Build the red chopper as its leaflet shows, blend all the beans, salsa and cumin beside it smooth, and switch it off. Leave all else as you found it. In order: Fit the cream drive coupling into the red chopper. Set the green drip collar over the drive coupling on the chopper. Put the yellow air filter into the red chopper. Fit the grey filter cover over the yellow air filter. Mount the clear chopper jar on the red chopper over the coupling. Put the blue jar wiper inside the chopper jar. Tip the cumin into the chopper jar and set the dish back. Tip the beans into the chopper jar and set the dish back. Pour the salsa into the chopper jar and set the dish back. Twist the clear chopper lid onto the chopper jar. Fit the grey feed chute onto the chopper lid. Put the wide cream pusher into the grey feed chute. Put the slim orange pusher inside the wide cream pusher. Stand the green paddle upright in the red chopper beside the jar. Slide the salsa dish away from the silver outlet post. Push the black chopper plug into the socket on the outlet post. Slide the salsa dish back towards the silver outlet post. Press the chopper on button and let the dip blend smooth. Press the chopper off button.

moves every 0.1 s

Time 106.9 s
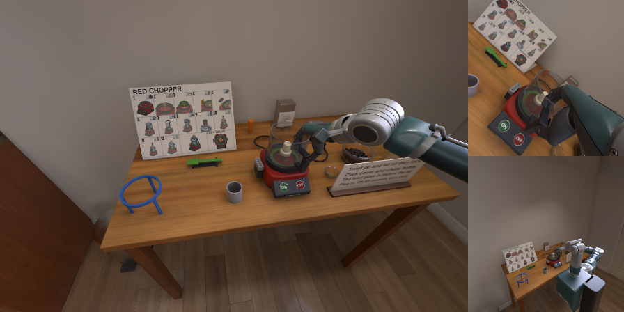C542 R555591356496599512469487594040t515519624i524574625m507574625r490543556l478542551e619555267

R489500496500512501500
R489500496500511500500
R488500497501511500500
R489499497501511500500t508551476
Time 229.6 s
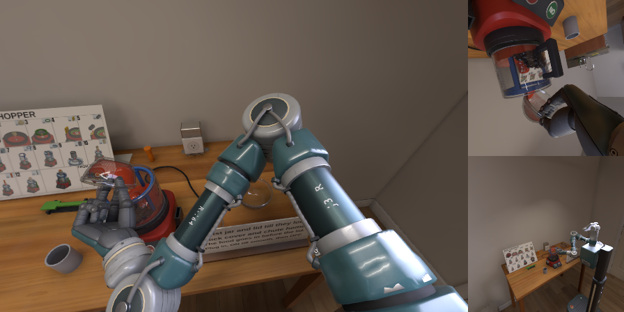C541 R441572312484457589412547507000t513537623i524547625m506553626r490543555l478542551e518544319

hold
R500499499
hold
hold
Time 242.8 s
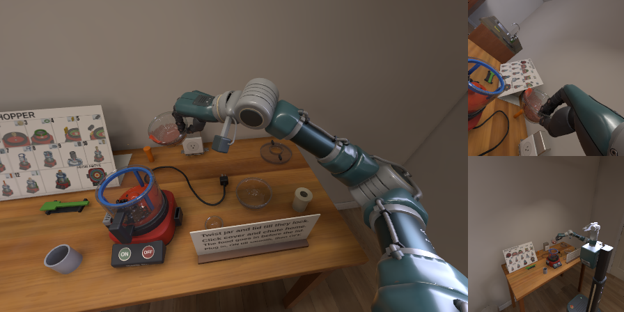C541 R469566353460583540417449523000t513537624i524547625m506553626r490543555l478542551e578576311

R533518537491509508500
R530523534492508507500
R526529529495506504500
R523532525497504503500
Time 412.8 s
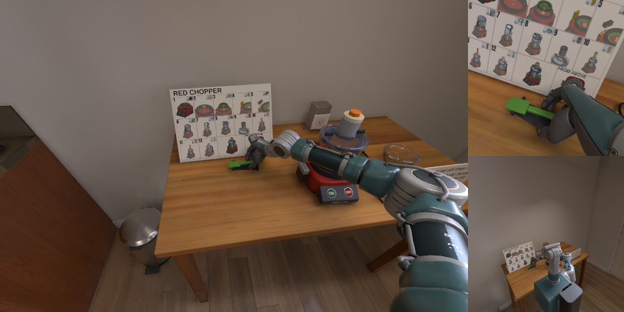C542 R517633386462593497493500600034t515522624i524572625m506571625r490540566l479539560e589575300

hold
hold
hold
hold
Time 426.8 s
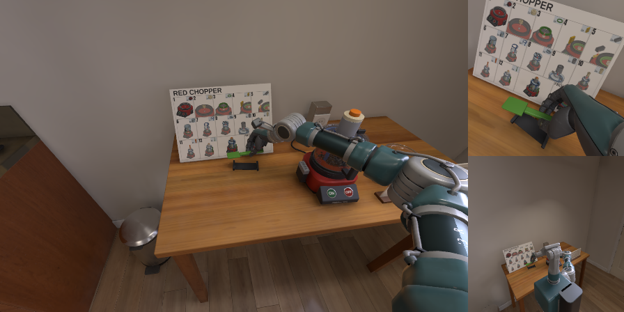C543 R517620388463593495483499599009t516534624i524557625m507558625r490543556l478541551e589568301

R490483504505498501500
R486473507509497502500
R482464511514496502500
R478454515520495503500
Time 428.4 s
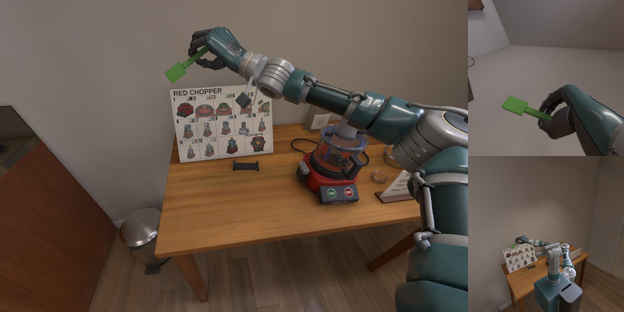C542 R476531386427532560456410494009t515534624i524557625m506558625r490543556l478541551e583545308

R475462444530479498500
R478471441530478496500
R480477439529478494500
R484486438528478493500
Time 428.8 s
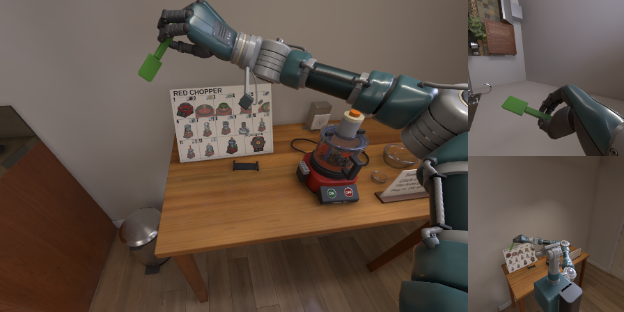C542 R468517360410513542462428441009t515534624i524557625m506558625r490543556l478541551e584537309

R488493439528477492500
R493501442527477490500
R497508446526478489500e494479496
R502516452525479488500e495480495
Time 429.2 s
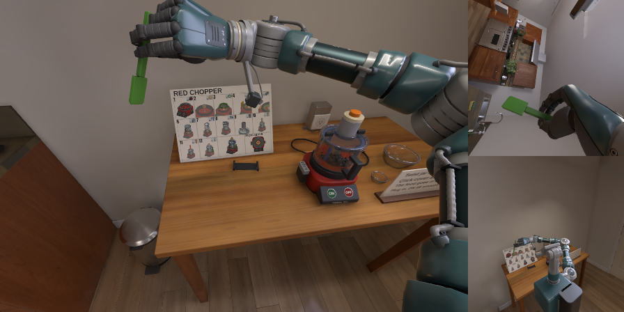C542 R465517340403513521476456413009t516534624i524557625m506558625r490543556l478541551e582529307

R506522458523480487500
R510526468520482486500
R513527476517484486500
R513524485513487488500
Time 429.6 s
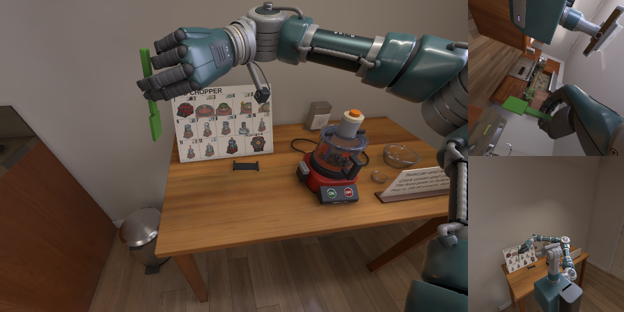C542 R470529324404529500497489401009t516534624i524557625m506558625r490543556l478541551e581523306

R511520490510491490500
R508514494507494493500
R505509495504496495500
Rt500519493
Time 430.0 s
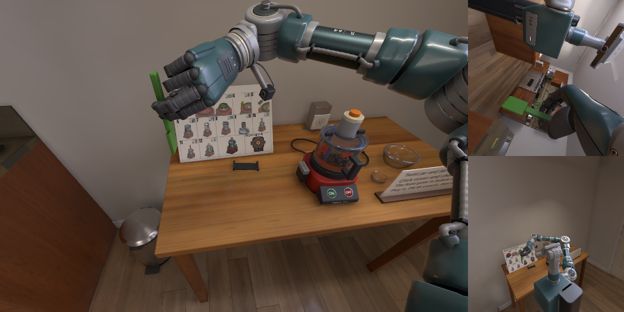C542 R473535322407537495504498400009t516534624i524557625m506558625r490543556l478541551e581522305

hold
hold
hold
hold
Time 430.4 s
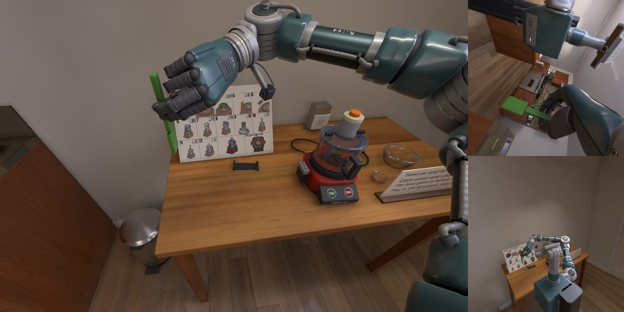C542 R473535322408538495504497400009t515534624i524557625m506558625r490543556l478541551e580521305

R499500498
hold
hold
hold
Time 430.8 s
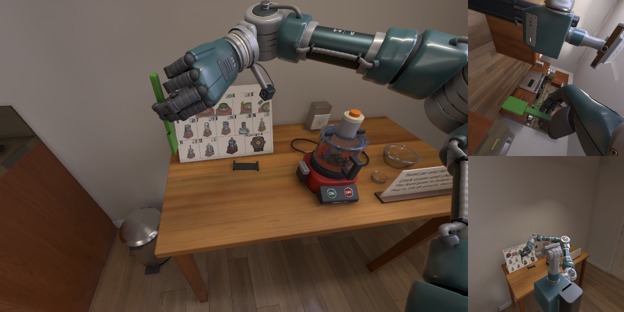C542 R473535322408538495504497400009t515534624i524557625m506558625r490543556l478541551e581521305

hold
hold
hold
hold
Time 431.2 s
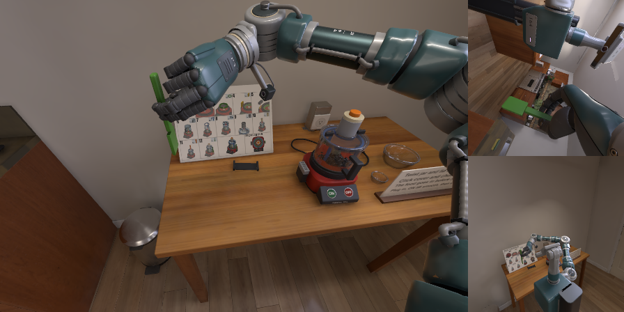C542 R473535322407538495504497400009t515534624i524557625m506558625r490543556l478541551e581521305

hold
hold
hold
hold
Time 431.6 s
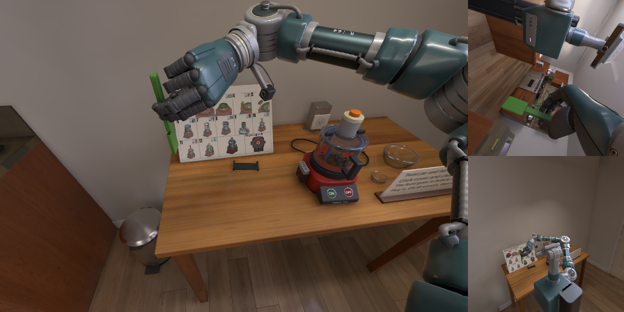C542 R473535322407538495504497400009t515534624i524557625m506558625r490543556l478541551e581521305

hold
hold
hold
hold
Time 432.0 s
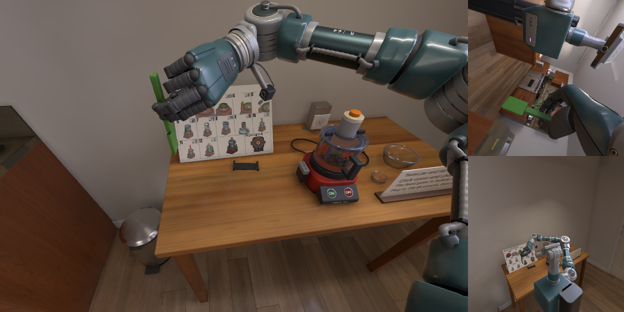C542 R473535322407538495504497400009t515534624i524557625m506558625r490543556l478541551e581521305

hold
hold
hold
hold
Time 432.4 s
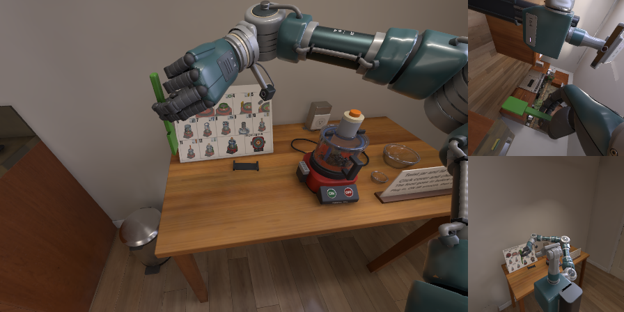C542 R473535322407538495504497400009t515534624i524557625m506558625r490543556l478541551e581521305

hold
hold
hold
hold
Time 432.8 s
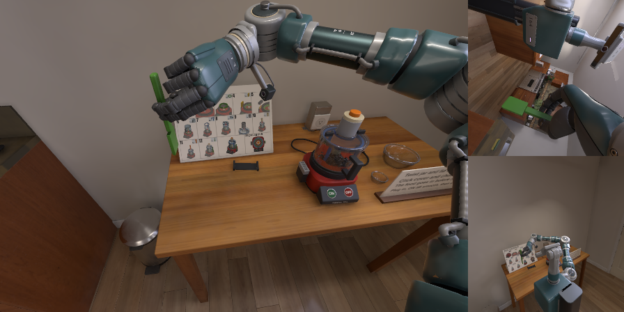C542 R473535322407538495504497400009t515534624i524557625m506558625r490543556l478541551e581521305

hold
hold
hold
hold
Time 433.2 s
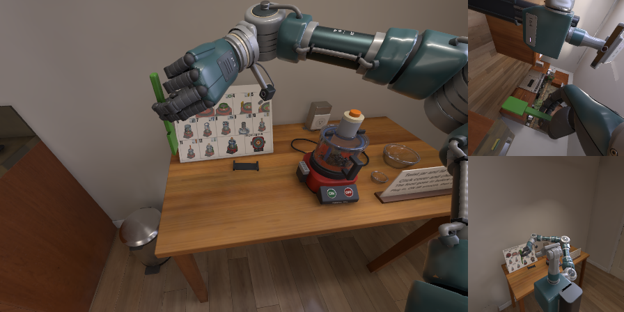C542 R473535322407538495504497400009t515534624i524557625m506558625r490543556l478541551e581521305

hold
hold
hold
hold
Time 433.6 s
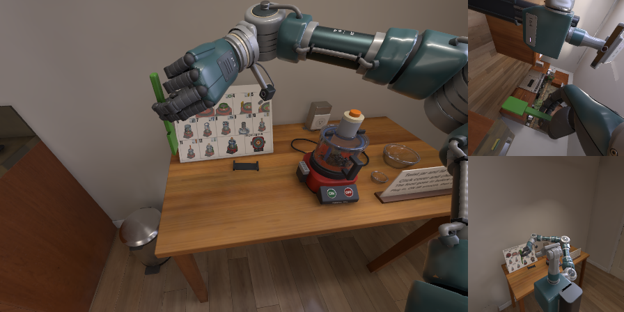C542 R473535322407538495504497400009t515534624i524557625m506558625r490543556l478541551e581521305

hold
hold
hold
hold
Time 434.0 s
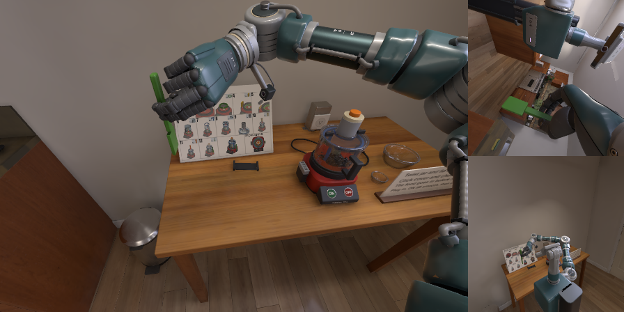C542 R473535322407538495504497400009t515534624i524557625m506558625r490543556l478541551e581521305

hold
hold
hold
hold
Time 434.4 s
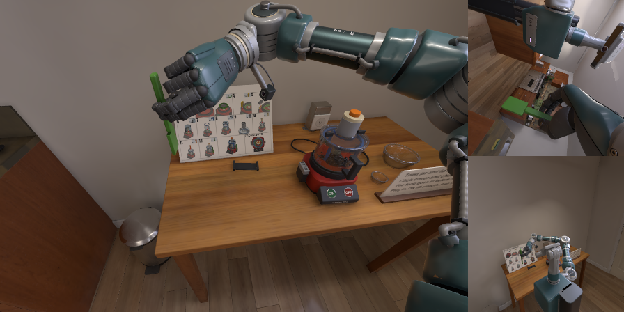C542 R473535322407538495504497400009t515534624i524557625m506558625r490543556l478541551e581521305

B500499500
B500496500
B501491500
B503486500
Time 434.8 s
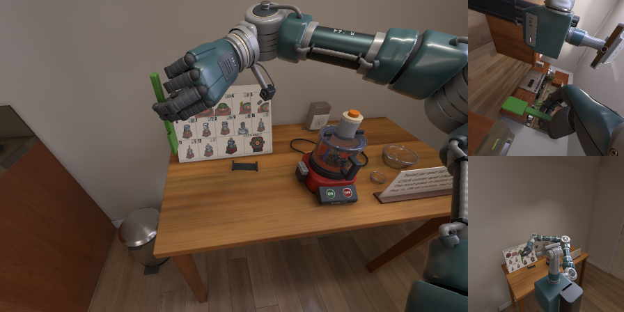C542 R472534322407538496503497400009t515534624i524557625m506558625r490543556l478541551e579520303

B504481500
B505477500
B505472500
B506468499
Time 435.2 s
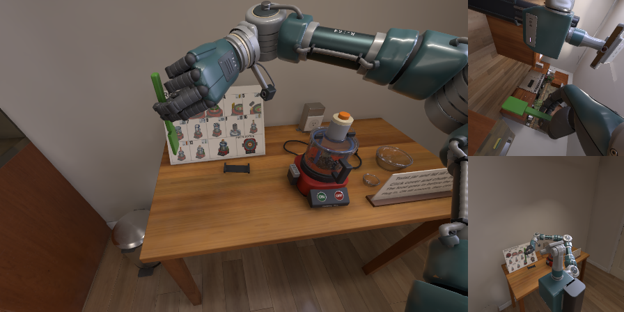C542 R470535322408538495504497400009t515534624i524557625m506558625r490543556l478541551e576522304

B507464499
B508460499
B508457500
B509454500
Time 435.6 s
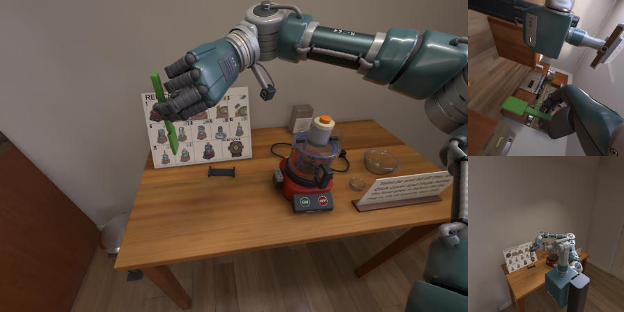C542 R476533322407538496503497400009t515534624i524557625m506558625r490543556l478541551e581520304

B509451500
R498500498 B510448499
B510445499
B511443499
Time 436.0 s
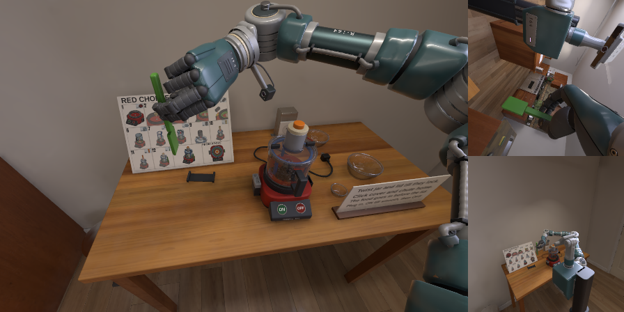C542 R474539321407538496503497400009t515534624i524557625m506558625r490543556l478541551e578526302

Rt499519492m500490495 B511442500
B512441500
B512440500
Rt501521492i498491497m499488495 B512439499
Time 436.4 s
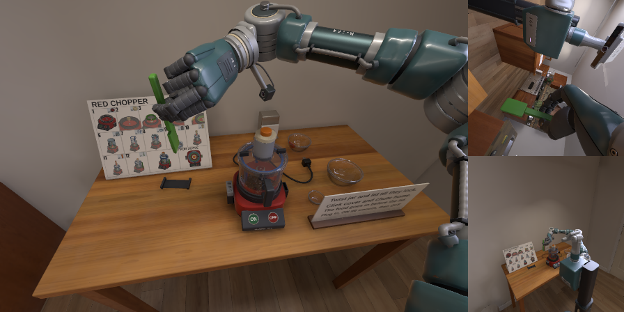C542 R477537322407538496503497400008t514534623i524557625m507558625r490543556l478541551e581524303

Rt501523491i498490496m498487494 B511439499
Rt502524490i498489496m498486493 B511440499
Rt502523491 B511440500
Ri498490496 B512441500
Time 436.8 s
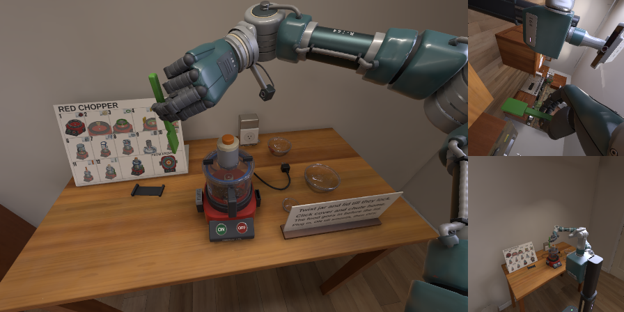C541 R476532319408538495504497400008t514534623i523557625m506558625r490543556l478541551e581519302

B511443500
B511445499
Rt502522491m500487493 B510447499
B510449499
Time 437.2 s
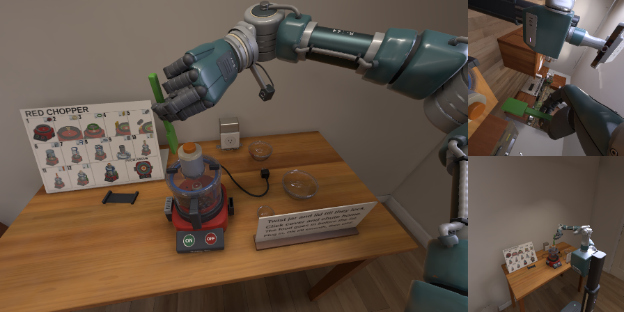C541 R475537323407538496503497400008t514534623i523557625m507558625r490543556l478541551e580523305

B509453500
B508456500
B508459500
B507463499
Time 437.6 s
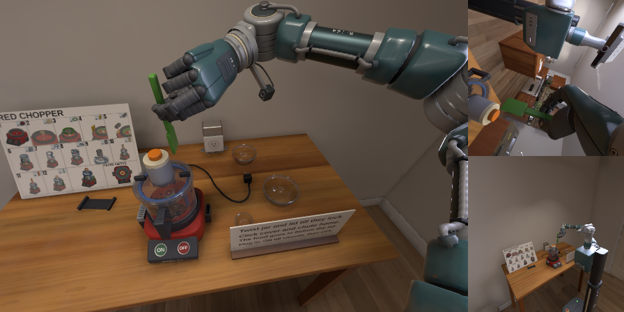C542 R473536321407538496504497400008t515534623i523557625m507558625r490543556l478541551e578523303

B506467499
B505471500
B505475500
B504480500
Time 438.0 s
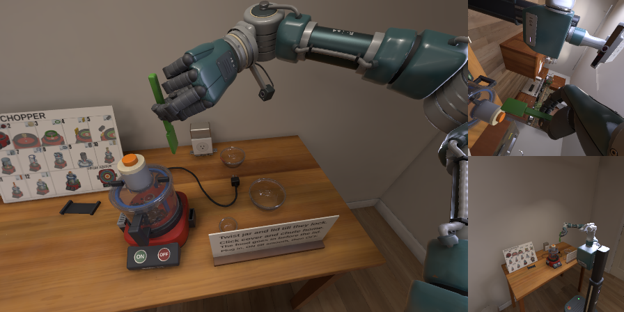C542 R474535321407538496503497400008t515534623i523557625m507558625r490543556l478541551e579522303

B503485500
B502490500
B501494500
hold
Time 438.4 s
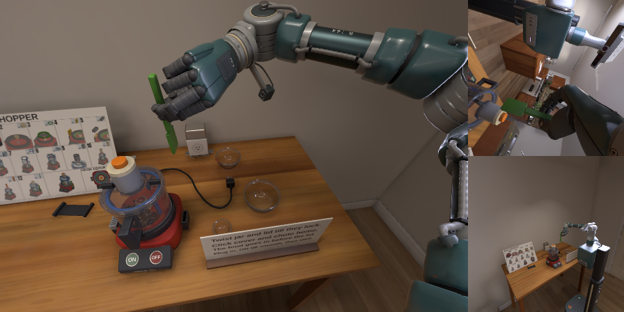C542 R470534319407538496503497400008t515534623i523557625m507558625r490543556l478541551e576521301

hold
hold
Rt502521492i499491497
hold
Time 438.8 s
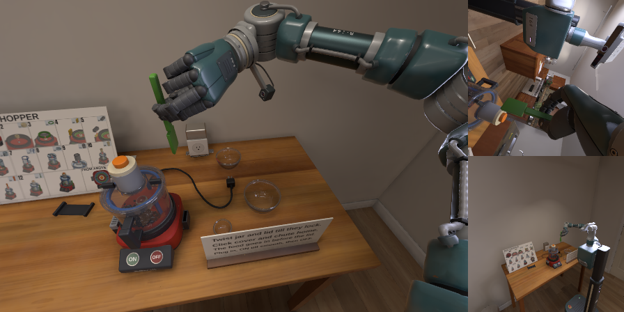C542 R470534319407538496503497400008t515534623i523557625m507558625r490543556l478541551e577521301

hold
hold
Rm498488494
Rt502520492i498492497
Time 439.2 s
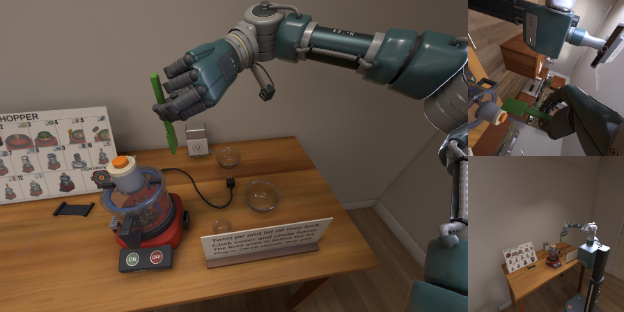C542 R470534319407538496503497400008t515534623i524557625m507558625r490543556l478541551e577521301

hold
hold
hold
Rt501521492i498490496
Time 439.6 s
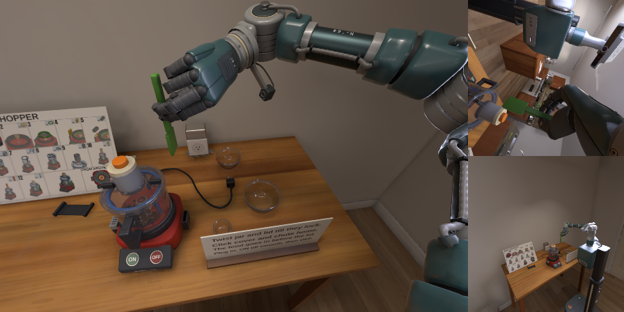C542 R470534319407538496503497400008t516534623i523558625m506558625r490543556l478541551e577521301

hold
hold
hold
Rt501522491i499489496m499487493
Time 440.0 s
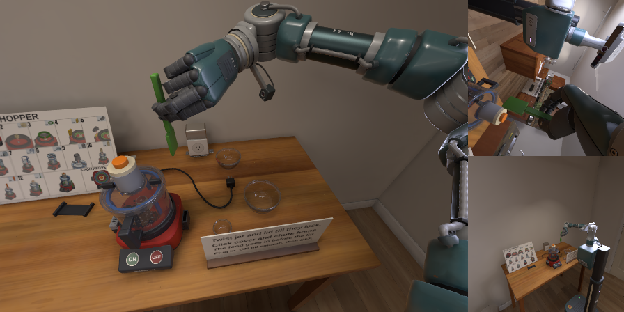C542 R470534319407538496503497400008t516534623i523558625m506558625r490543556l478541551e577521301

hold
Rt501523491
hold
hold
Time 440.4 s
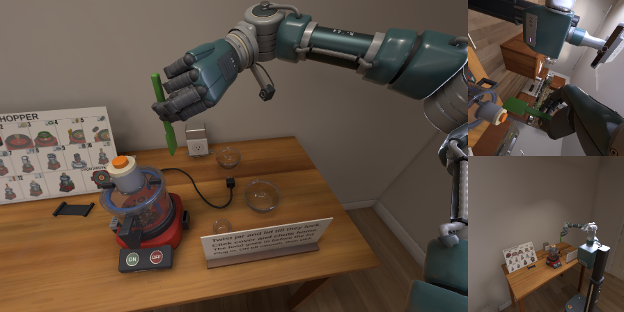C542 R470534319407538496503497400008t516534623i524558625m505558625r490543556l478541551e577521301

hold
hold
hold
Rt501522491m500487494
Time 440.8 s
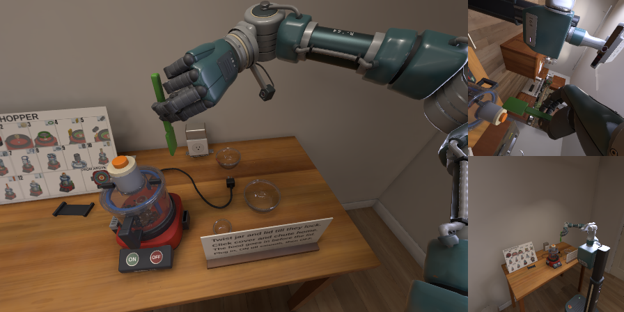C542 R470534319407538496503497400008t516534623i524558625m505558625r490543556l478541551e577521301

hold
hold
R499507499
R499516499t500521492m500488494
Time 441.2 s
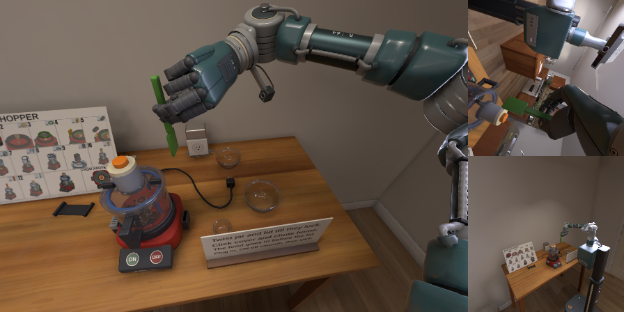C542 R470536319407538496503497400008t516534623i524558625m506558625r490543556l478541551e577521301

R499530500500499500500
R498541500
R498550501500499500500e501521508
R498552500500499500500t500520492i498491496e500521508
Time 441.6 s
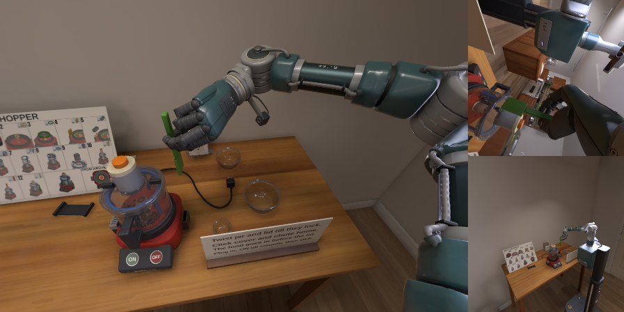C542 R469553320407538495504497400008t515534623i524557625m507558625r490543556l478541551e578528304

R497552500501499500500t500520493i498491497e498522509
R496550499501499500500i498492497e497522509
R495547499500499500500e495521509
R495544499e495520508
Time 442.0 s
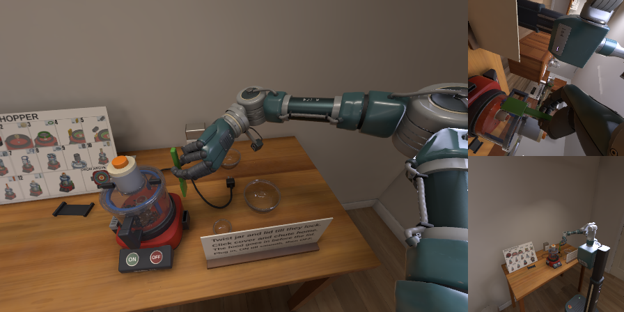C542 R468573320407537494506498400008t515534624i524557625m507558625r490543556l478541551e577536307

R494542499e493519508
R494541498t501519493m499489495
R494538498
R494532498t501518493
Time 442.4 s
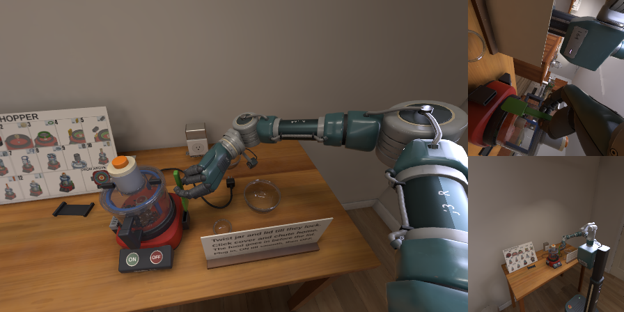C542 R466589320407537494506497400009t515534624i524557625m507558625r490543556l478541551e574544310

R496523499
R497514499
R498507499
R499502498t501519493
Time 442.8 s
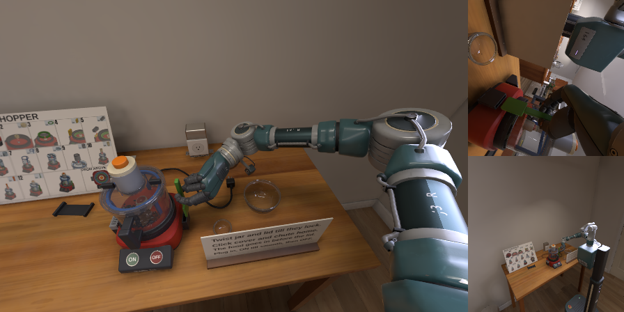C542 R465595320408538494505498400009t515534623i524557625m507558625r490543556l478541551e573548311

hold
Rt501520493i498491497m498488494
hold
Rm499488494
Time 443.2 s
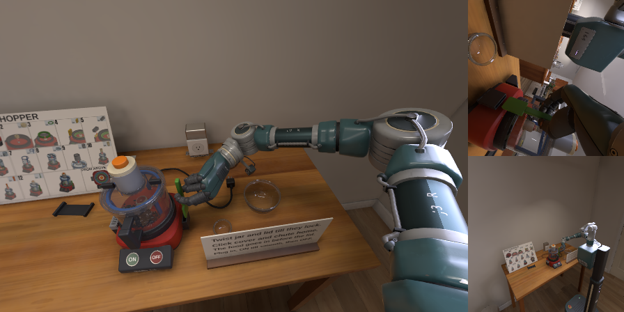C542 R465595320408538494505498400008t515534624i524558625m505558625r490543556l478541551e573548311

hold
hold
hold
hold
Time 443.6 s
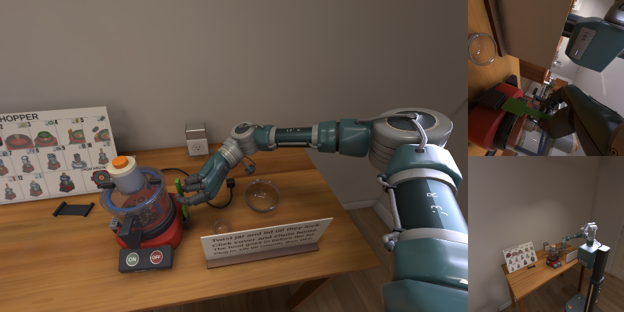C542 R465595320408538494505498400008t515534624i524557625m506558625r490543556l478541551e573548311

Rt501518493i498492497m499489495
hold
hold
hold
